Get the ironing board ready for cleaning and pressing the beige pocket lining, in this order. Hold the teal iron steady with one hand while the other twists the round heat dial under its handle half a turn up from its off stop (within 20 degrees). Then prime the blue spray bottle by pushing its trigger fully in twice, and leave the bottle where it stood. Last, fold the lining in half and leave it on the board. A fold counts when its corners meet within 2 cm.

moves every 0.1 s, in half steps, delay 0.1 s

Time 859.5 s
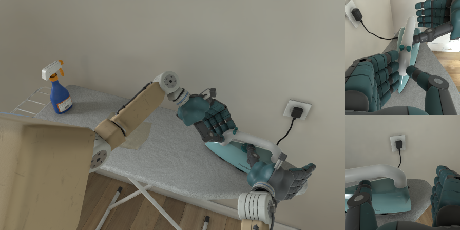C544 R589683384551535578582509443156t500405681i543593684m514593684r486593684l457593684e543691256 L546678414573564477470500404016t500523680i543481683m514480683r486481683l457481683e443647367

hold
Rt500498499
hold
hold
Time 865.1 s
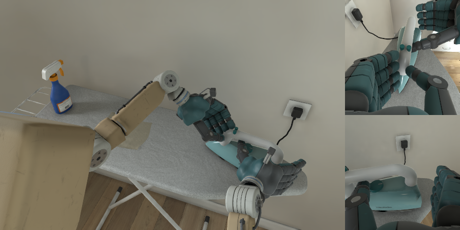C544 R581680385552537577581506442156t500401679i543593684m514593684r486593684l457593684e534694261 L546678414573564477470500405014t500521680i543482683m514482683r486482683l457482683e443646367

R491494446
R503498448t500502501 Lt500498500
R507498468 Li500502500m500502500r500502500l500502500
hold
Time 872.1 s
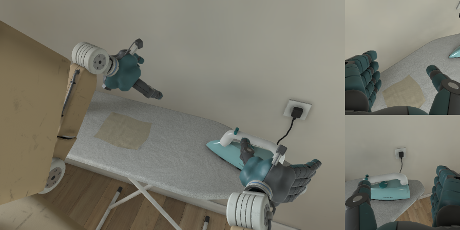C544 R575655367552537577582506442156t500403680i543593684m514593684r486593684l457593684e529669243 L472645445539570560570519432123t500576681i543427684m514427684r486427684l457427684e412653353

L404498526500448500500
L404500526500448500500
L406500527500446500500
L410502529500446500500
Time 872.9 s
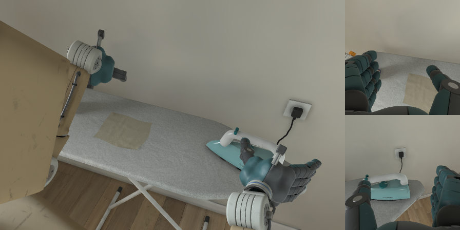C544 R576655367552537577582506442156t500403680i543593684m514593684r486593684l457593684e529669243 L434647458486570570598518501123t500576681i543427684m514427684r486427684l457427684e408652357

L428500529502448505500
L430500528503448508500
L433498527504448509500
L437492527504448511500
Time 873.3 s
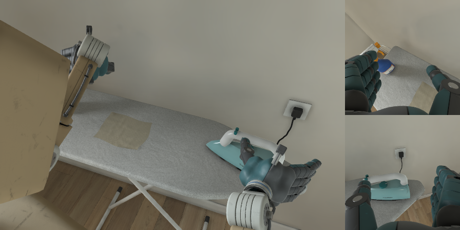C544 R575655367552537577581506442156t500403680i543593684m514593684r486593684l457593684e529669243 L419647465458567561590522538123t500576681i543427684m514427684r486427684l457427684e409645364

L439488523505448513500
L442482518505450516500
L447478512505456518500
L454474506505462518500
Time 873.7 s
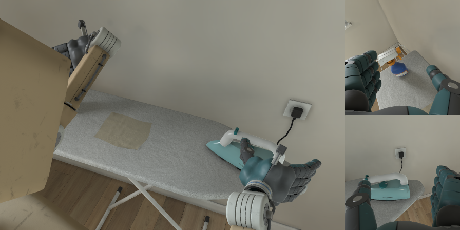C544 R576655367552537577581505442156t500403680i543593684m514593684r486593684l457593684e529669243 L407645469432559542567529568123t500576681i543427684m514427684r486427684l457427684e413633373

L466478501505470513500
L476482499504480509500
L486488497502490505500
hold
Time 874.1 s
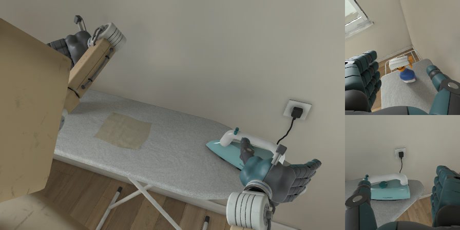C544 R575655367552537577581506442156t500403680i543593684m514593684r486593684l457593684e529669243 L402641470421553532553532579123t500576681i543427684m514427684r486427684l457427684e415626377

hold
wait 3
L498500499
hold
hold
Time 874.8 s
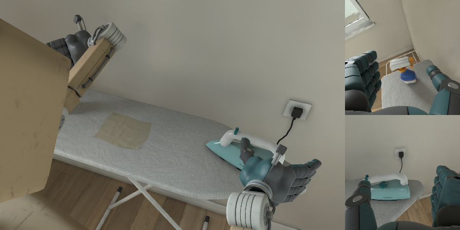C544 R575655367552537577581506442156t500403680i543593684m514593684r486593684l457593684e529669243 L402642470421553532553532579123t500576681i543427684m514427684r486427684l457427684e415626377

L499496497
hold
L497498496t500498500i500502500m500502500r500502500l500502500
L487510496t500496500i500504500m500504500r500504500l500504500
L474526494
L463538493t500496500i500504500m500504500r500504500l500504500
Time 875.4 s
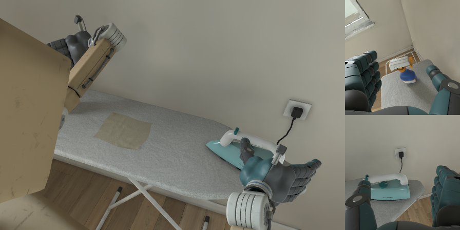C544 R576655367552537577582506442156t500403680i543593684m514593684r486593684l457593684e529669243 L400643470421553532553532579119t500575681i543429684m514429684r486429684l457429684e414628377

L460542496i500501500m500501500r500501500l500501500
L457544501t500490501i500504500m500504500r500504500l500504500
L457540505t500498500i500501500m500501500r500501500l500501500
L465530507t500492500i500504500m500504500r500504500l500504500
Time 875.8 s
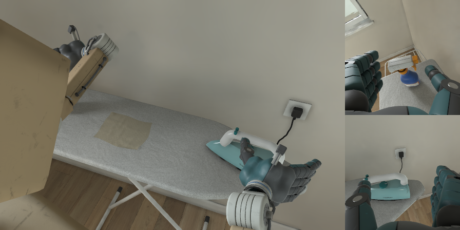C544 R575655367552537577582506442156t500403680i543593684m514593684r486593684l457593684e529669243 L392653470421553531553532579111t500570681i543433684m514433684r486433684l457433684e408632375

L475518505t500502500i500499500m500499500r500499500l500499500
L488508501
Lt500503500i500499500m500499500r500499500l500499500
hold
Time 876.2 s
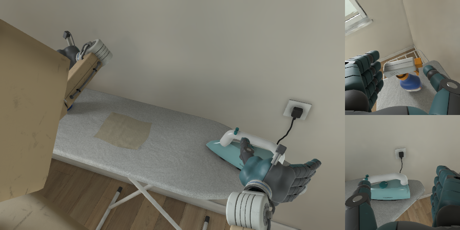C544 R575655367552537577582505442156t500403680i543593684m514593684r486593684l457593684e529669243 L388657472421553532553532579110t500569681i543433684m514433684r486433684l457433684e407633375

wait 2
L497496496
Lt500496500i500505500m500505500r500505500l500505500
L497494496503500499500t500490500i500511500m500511500r500511500l500511500
L497494496t500489500i500512500m500512500r500512500l500512500
L496496496t500489500i500512500m500512500r500512500l500512500
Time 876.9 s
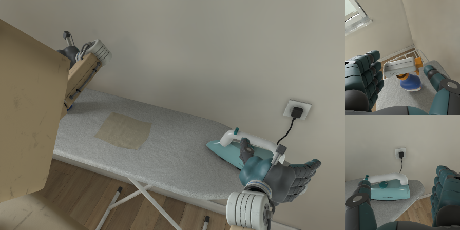C544 R575655367552537577581506442156t500403680i543593684m514593684r486593684l457593684e529669243 L388657472421553532553531579100t500566681i543439684m514439684r486439684l457439684e406633375

Lt500489500i500512500m500512500r500512500l500512500
L496498494t500489500i500512500m500512500r500512500l500512500
Lt500489500i500512500m500499500r500512500l500512500
L498498495t500501500i500512500r500499500l500512500
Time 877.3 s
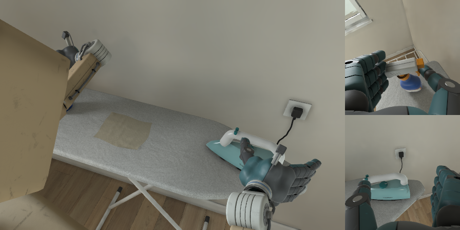C544 R575654367552537577581506442156t500403680i543593684m514593684r486593684l457593684e529669243 L387657471421552532553531579082t500558681i543450684m514450684r486450684l457450684e406634374

L498498495i500512500l500512500
L498498495
Lt500501499i500512499l500512499
L496500494t500495499i500502499m500502499r500502499l500502499
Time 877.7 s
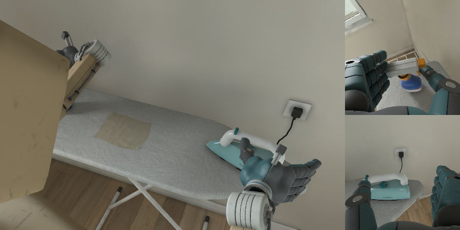C544 R575655367552537577581505442156t500403680i543593684m514593684r486593684l457593684e529669243 L387657471421552532553531579083t500561681i543452684m514452684r486452684l457452684e405634374

Lt500485499i500505499m500505499r500505499l500505499
Lt500476498i500509499m500508499r500508499l500509499
L497500496t500475498i500510499m500509499r500509499l500510499
L498498495t500476497i500512498m500512498r500512498l500512498
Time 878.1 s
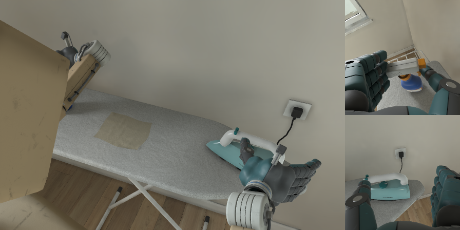C544 R575655367552537577581505442156t500403680i543593684m514593684r486593684l457593684e529669243 L387657470421552532553531579078t500557680i543453684m514453684r486453684l457453684e405635374

Lt500477497i500513498m500514498r500514498l500513498
Lm500514498r500514498
hold
Li500511499l500511499
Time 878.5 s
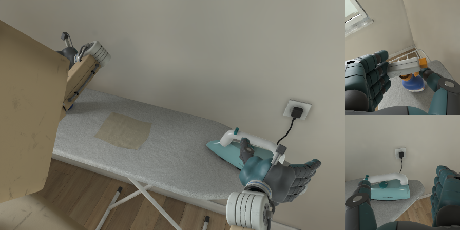C544 R575654367552537577582505442156t500403680i543593684m514593684r486593684l457593684e529669243 L386657470421552532553532579071t500553680i543456683m514456683r486456683l457456683e405635374

hold
Lt500490499i500505499m500506499r500506499l500505499
L500496500t500499500i500499500m500499500r500499500l500499500
L502496501t500501500
L502496501t500501500i500498500m500498500r500498500l500498500
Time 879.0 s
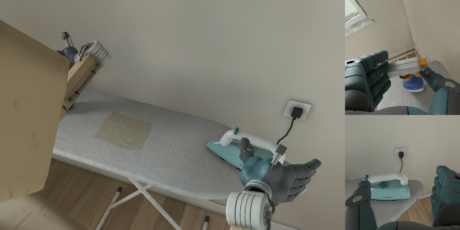C544 R575655367552537577581505442156t500403680i543593684m514593684r486593684l457593684e529669243 L387657471421552532553531579078t500557680i543454683m514454683r486454683l457454683e406634374

L498496499t500499500i500499500m500499500r500499500l500499500
L498496499t500498500i500499500m500499500r500499500l500499500
L500496500t500504500i500491500m500490500r500490500l500491500
Lt500505501i500491500m500488500r500488500l500491500
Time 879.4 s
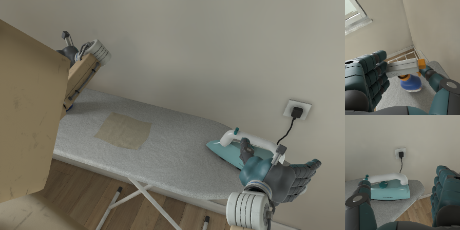C544 R575654367552537577582505442156t500403680i543593684m514593684r486593684l457593684e529669243 L387657471421553532553530579084t500560680i543450683m514450683r486450683l457450683e406633374

Lt500506501m500487500r500487500
L501496498t500502501r500495500
Lt500499500m500498500r500499500
Li500501500m500501500l500501500
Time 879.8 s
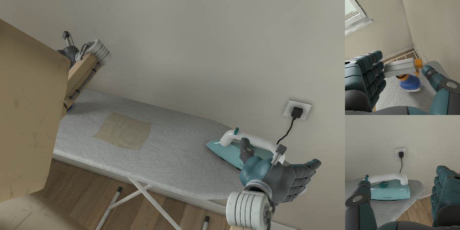C544 R575655367552537577581506442156t500403680i543593684m514593684r486593684l457593684e529669243 L388657472421553532553531579096t500563680i543441683m514441683r486441683l457441683e406633375

Lr500501500
hold
Lt500499500
L497494496
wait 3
L499498497t500494500i500506500m500506500r500506500l500506500
L499500497498502499500t500489500i500511500m500511500r500511500l500511500
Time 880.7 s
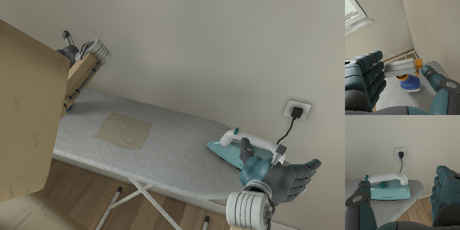C544 R575655367552537577581505442156t500403680i543593684m514593684r486593684l457593684e529669243 L387657472421553532553531579095t500562680i543442683m514442683r486442683l457442683e406633375

Lt500488500i500512500m500512500r500512500l500512500
L496498494500500500500t500488500i500512500m500499500r500512500l500512500
L496500491t500501500i500512500r500499500l500512500
L496500491i500512500l500512500
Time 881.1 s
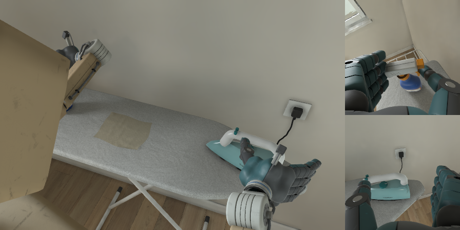C544 R575654367552537577582506442156t500403680i543593684m514593684r486593684l457593684e529669243 L387657471421553532553531579081t500557680i543450684m514450684r486450684l457450684e406634374

L497500492
L495502493i500512500l500512500
L496502494t500499500i500512500l500512500
Lt500499500
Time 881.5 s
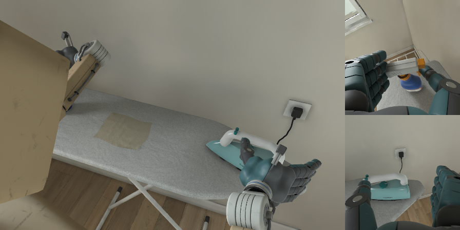C544 R575655367552537577581506442156t500403680i543593684m514593684r486593684l457593684e529669243 L387657470421553533553531579083t500560680i543451684m514451684r486451684l457451684e405635374

hold
Lt500499500i500512499l500512499
Lt500491500i500504499m500504499r500504499l500504499
Lt500482499i500507499m500507499r500507499l500507499
Lt500474498i500510499m500510499r500510499l500510499
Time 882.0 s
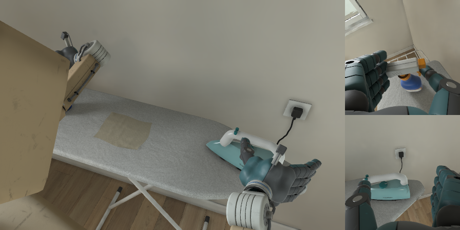C544 R575655367552537577581506442156t500403680i543593684m514593684r486593684l457593684e529669243 L387657470421553532553531579081t500559680i543452684m514452684r486452684l457452684e405635374

Li500510499m500510499r500510499l500510499
Lt500477497i500512498m500513498r500513498l500512498
Lt500478497i500513498m500514498r500514498l500513498
Lm500514498r500514498
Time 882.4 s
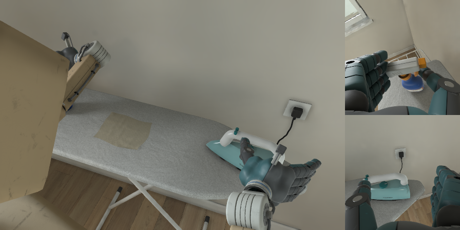C544 R575655367552537577582506442156t500403680i543593684m514593684r486593684l457593684e529669243 L386658470421552532553533578071t500552680i543455683m514455683r486455683l457455683e405635374

hold
hold
Lt500489499i500505500m500506500r500506500l500505500
L500496500t500499500i500499500m500499500r500499500l500499500
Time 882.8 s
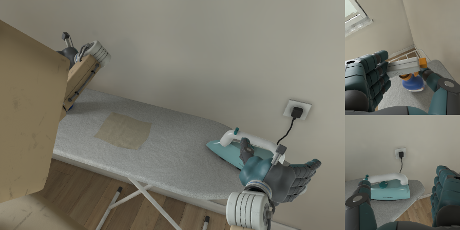C544 R575655367552537577581505442156t500403680i543593684m514593684r486593684l457593684e529669243 L387658470421552532553533578071t500552680i543455683m514455683r486455683l457455683e405635374

L500496500t500501500
L500496500t500501500i500499500m500499500r500499500l500499500
L498496499t500499500i500499500m500499500r500499500l500499500
L498496499t500499500i500499500m500499500r500499500l500499500
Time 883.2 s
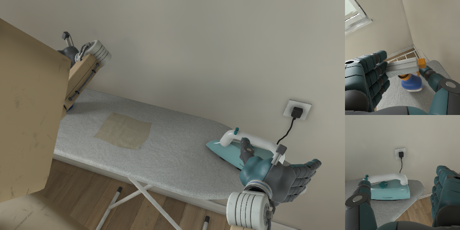C544 R575655367552537577581506442156t500403680i543593684m514593684r486593684l457593684e529669243 L387657471422553532553531579081t500558680i543451684m514451684r486451684l457451684e406634374

L498498499t500504500i500492500m500491500r500491500l500492500
L500498500t500511500i500487500m500484499r500484499l500487500
Lt500517500i500484500m500478499r500478499l500484500
L503492499t500512500m500479498r500486499
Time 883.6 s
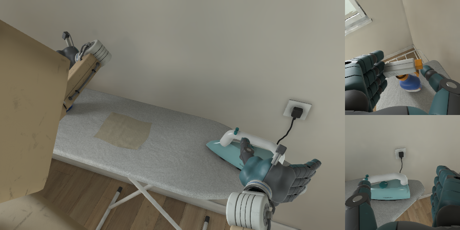C544 R575655367552537577582505442156t500403680i543593684m514593684r486593684l457593684e529669243 L388657472421553532553531579101t500565680i543439683m514439683r486439683l457439683e406633375

L509486496t500506500m500492500r500494500
L518478491t500501500m500499500
L528468485t500499500
L536460482
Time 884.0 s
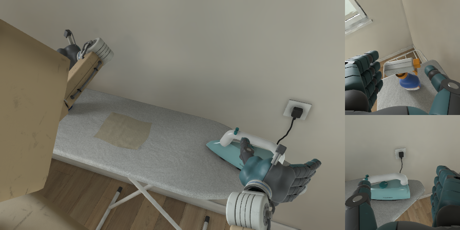C544 R575654367552537577581505442156t500403680i543593684m514593684r486593684l457593684e529669243 L391654470422553532553531579113t500571680i543432683m514432683r486432683l457432683e408633374

L538454483
L535454484
L532456485
L528458485
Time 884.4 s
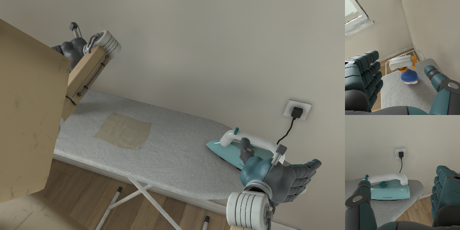C544 R575655367552537577581506442156t500403680i543593684m514593684r486593684l457593684e529669243 L399645467422553532553531579112t500571680i543432683m514432683r486432683l457432683e413631375

L516474490
hold
hold
L496496498
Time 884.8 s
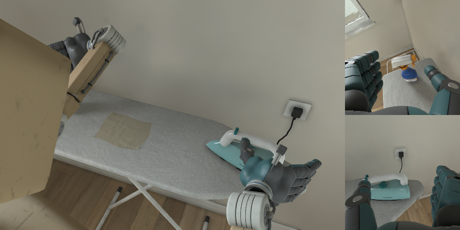C544 R576655367552537577581506442156t500403680i543593684m514593684r486593684l457593684e529669243 L402642466421553532553531579112t500571680i543432683m514432683r486432683l457432683e415630375

hold
L497496496
L505504494497506496500t500494500i500506500m500506500r500506500l500506500
L520518492494516490500t500488500i500511500m500511500r500511500l500511500
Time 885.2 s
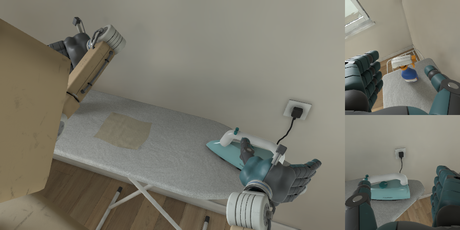C544 R576655367552537577581506442156t500403680i543593684m514593684r486593684l457593684e529669243 L402642466422554533555531578111t500570680i543433683m514433683r486433683l457433683e414630375

L535534488488526483500t500488500i500512500m500512500r500512500l500512500
L543546486481532479500t500488500i500512500m500512500r500512500l500512500
L546548485475538479500t500488500i500512500m500512500r500512500l500512500
L547550486472540480500t500488500i500512500m500512500r500512500l500512500
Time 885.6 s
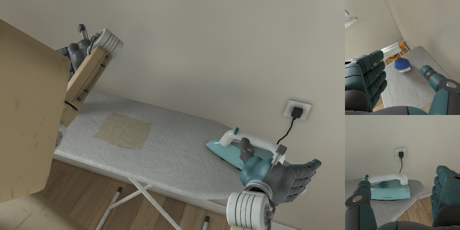C544 R576655367552537577582506442156t500403680i543593684m514593684r486593684l457593684e529669243 L412652464439568541575532558085t500558680i543447684m514447684r486447684l457447684e412637370

L545550482470540479500t500488500i500512500m500512500r500512500l500512500
L543550481470538480500t500488500i500512500m500512500r500512500l500512500
L538548481470538483500t500488500i500512500m500512500r500512500l500512500
L537548480468538484500t500488500i500512500m500512500r500512500l500512500
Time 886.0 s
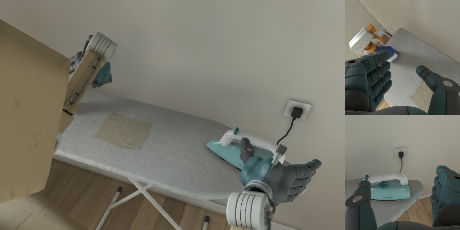C544 R575655367552537577582506442156t500403680i543593684m514593684r486593684l457593684e529669243 L422663460461584538591530527059t500546680i543461684m514461684r486461684l457461684e409640369

L533546478468538484500t500488500i500512500m500512500r500512500l500512500
L529544477468538484500t500488500i500505500m500505500r500505500l500505500
L527542473466538483500t500489500i500505500m500505500r500505500l500505500
L523540471465536480500t500495498i500503499m500503499r500503499l500503499
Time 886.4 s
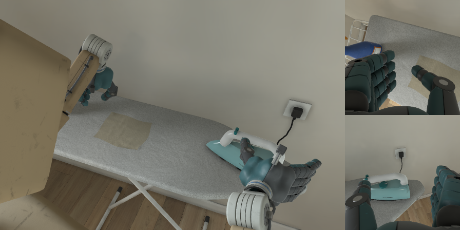C544 R575655367552537577582506442156t500403680i543593684m514593684r486593684l457593684e529669243 L429674455480595525597522493037t500534680i543471684m514471684r486471684l457471684e406639370

L520534472468532480500t500498500i500502500m500502500r500502500l500502500
L513528473471528481500t500497500
L510520476475524483500t500490498i500503499m500503499r500503499l500503499
L505512480480518486500t500500501i500500501m500500501r500500501l500500501
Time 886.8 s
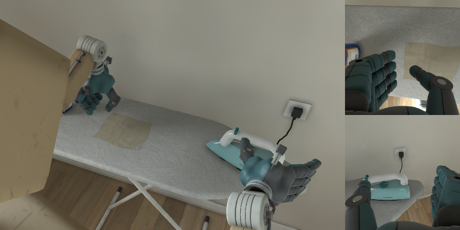C544 R575655367552537577582506442156t500403680i543593684m514593684r486593684l457593684e529669243 L433681450496600505595506468031t500530680i543473683m514473683r486473683l457473683e402636373

L504504487489510490500t500495498i500503499m500503499r500503499l500503499
L500500491496504496500t500502501i500500501m500500501r500500501l500500501
hold
Li500499500m500499500r500499500l500499500
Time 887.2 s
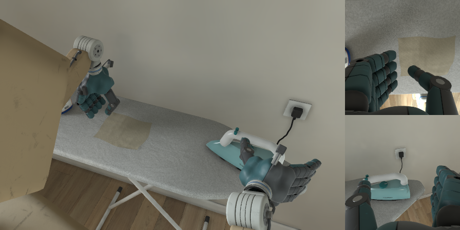C544 R575655367552537577582506442156t500403680i543593684m514593684r486593684l457593684e529669243 L434682448500600500593500464029t500529680i543474684m514474684r486474684l457474684e401635374

hold
L502504496
L507516495500498500500
L512528490
L515536487501496498500
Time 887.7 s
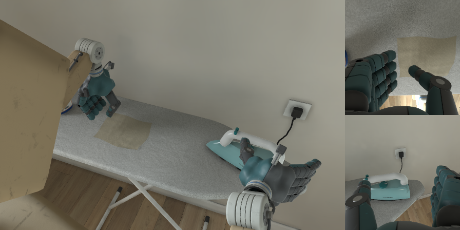C544 R575655367552537577581505442156t500403680i543593684m514593684r486593684l457593684e529669243 L436686447500600500593500464029t500529680i543474683m514474683r486474683l457474683e402636373

L515540487
L510540489499498497500
L505536494
L502528496
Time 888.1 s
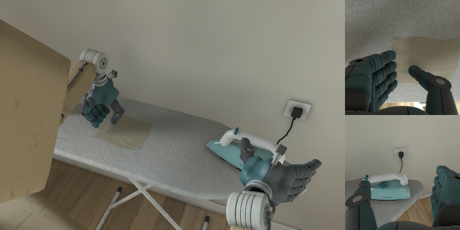C544 R575655367552537577581506442156t500403680i543593684m514593684r486593684l457593684e529669243 L438695445502600499594498466029t500529680i543474683m514474683r486474683l457474683e404639370

L499514497
L497504496
hold
hold
